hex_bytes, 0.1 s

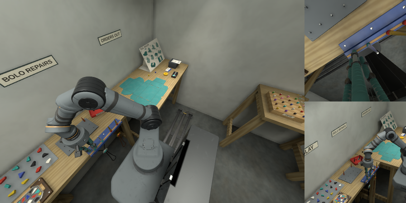R -385 682 209, 1 100 1, 34 -1 94, 28. Base. Camera 1597, 0 75 66, 100 0 0

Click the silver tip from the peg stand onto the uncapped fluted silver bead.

8008017A6800800800C87800800800
